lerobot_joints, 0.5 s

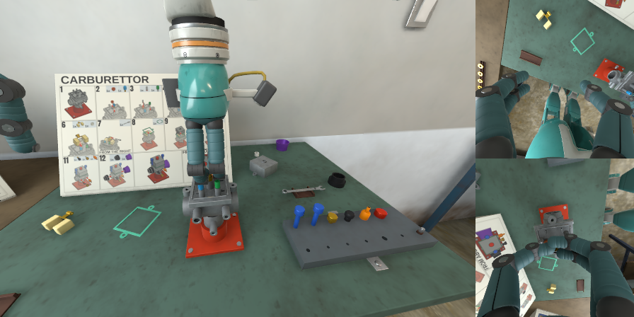R joints 90 34 -74 101 -94 88 90, 407 -6 142, 0 0 -100, -100 10 0, 0, tips 0 -8 130, 12 -1 127, -12 10 132. L joints 89 79 -71 125 -81 85 -4, 370 235 219, 1 0 -100, 34 -94 0, 80, tips 0 49 146, 12 -48 146, -12 -48 146. Torso joints 480. Base. Head -9 29. Camera 198 -13 281, 87 -13 -48, -15 -99 0
{"right_j1.pos": 90.2, "right_j2.pos": 34.3, "right_j3.pos": -74.1, "right_j4.pos": 100.7, "right_j5.pos": -94.2, "right_j6.pos": 87.9, "right_j7.pos": 90.2, "right_grip.pos": 0, "right_thumb_x.pos": 0.0, "right_thumb_y.pos": -8.4, "right_thumb_z.pos": 129.6, "right_index_x.pos": 11.5, "right_index_y.pos": -1.1, "right_index_z.pos": 127.2, "right_middle_x.pos": -11.5, "right_middle_y.pos": 9.7, "right_middle_z.pos": 131.7, "left_j1.pos": 89.4, "left_j2.pos": 79.3, "left_j3.pos": -71.2, "left_j4.pos": 125.1, "left_j5.pos": -80.5, "left_j6.pos": 85.5, "left_j7.pos": -4.3, "left_grip.pos": 63, "left_thumb_x.pos": 0.0, "left_thumb_y.pos": 49.1, "left_thumb_z.pos": 145.7, "left_index_x.pos": 11.5, "left_index_y.pos": -48.0, "left_index_z.pos": 146.5, "left_middle_x.pos": -11.5, "left_middle_y.pos": -48.0, "left_middle_z.pos": 146.5, "t1.pos": 479.7, "forward.pos": 0.0, "left.pos": 0.0, "turn_left.pos": 0.0, "pan.pos": -8.6, "tilt.pos": 28.6}

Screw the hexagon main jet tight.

{"right_j1.pos": 90.1, "right_j2.pos": 34.3, "right_j3.pos": -74.2, "right_j4.pos": 100.9, "right_j5.pos": -94.2, "right_j6.pos": 87.9, "right_j7.pos": 90.0, "right_grip.pos": 5, "right_thumb_x.pos": 0.0, "right_thumb_y.pos": -14.9, "right_thumb_z.pos": 129.8, "right_index_x.pos": 11.5, "right_index_y.pos": 7.4, "right_index_z.pos": 128.2, "right_middle_x.pos": -11.5, "right_middle_y.pos": 15.6, "right_middle_z.pos": 131.6, "left_j1.pos": 89.4, "left_j2.pos": 79.3, "left_j3.pos": -71.2, "left_j4.pos": 125.1, "left_j5.pos": -80.5, "left_j6.pos": 85.5, "left_j7.pos": -4.3, "left_grip.pos": 64, "left_thumb_x.pos": 0.0, "left_thumb_y.pos": 49.4, "left_thumb_z.pos": 145.7, "left_index_x.pos": 11.5, "left_index_y.pos": -47.7, "left_index_z.pos": 146.3, "left_middle_x.pos": -11.5, "left_middle_y.pos": -47.7, "left_middle_z.pos": 146.3, "t1.pos": 479.6, "forward.pos": -0.1, "left.pos": 0.0, "turn_left.pos": 0.0, "pan.pos": -8.4, "tilt.pos": 28.6}
